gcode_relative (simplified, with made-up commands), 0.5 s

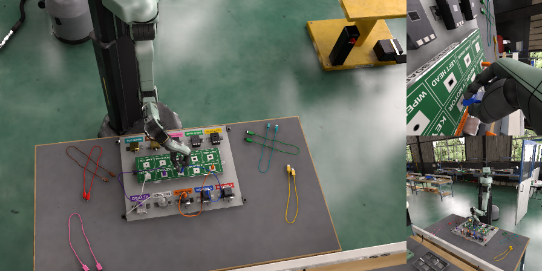R 567 -236 869, 49 -43 -76, 60 80 -6, 0, tips 15 46 148, 35 67 150, 8 54 75, -13 51 67. Base. Camera 1108 -893 2754, -27 40 -87, 74 67 8

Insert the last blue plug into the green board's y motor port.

G91 G1 X0.4 Y-1.0 Z-3.1
M100 (index) -0.1 -1.2 -0.6
